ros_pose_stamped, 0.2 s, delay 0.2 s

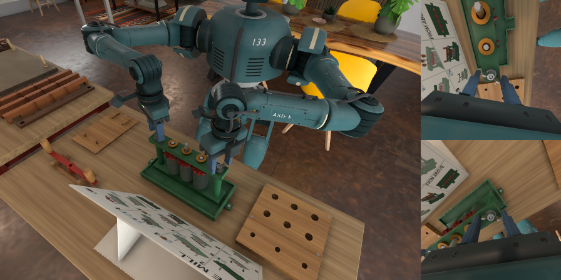R 436 -142 986, 1 0 -100, -54 -84 -1, 45. L 473 80 987, 1 -1 -100, -85 52 -2, 45. Base. Camera 846 181 1475, -66 -24 -72, -38 92 5
right_pose: {position: {x: 0.4360, y: -0.1415, z: 0.9857}, orientation: {x: -0.960, y: 0.281, z: -0.003, w: 0.003}}
right_gripper: {position: 0.0447}
left_pose: {position: {x: 0.4734, y: 0.0803, z: 0.9869}, orientation: {x: -0.490, y: 0.872, z: -0.007, w: 0.003}}
left_gripper: {position: 0.0447}
base: {forward: 0.0000, left: 0.0000, turn_left: 0.000}

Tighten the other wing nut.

right_pose: {position: {x: 0.4358, y: -0.1415, z: 0.9865}, orientation: {x: -0.982, y: -0.190, z: -0.005, w: 0.001}}
left_pose: {position: {x: 0.4734, y: 0.0802, z: 0.9871}, orientation: {x: -0.835, y: 0.550, z: -0.004, w: 0.000}}
base: {forward: -0.0001, left: -0.0002, turn_left: 0.000}
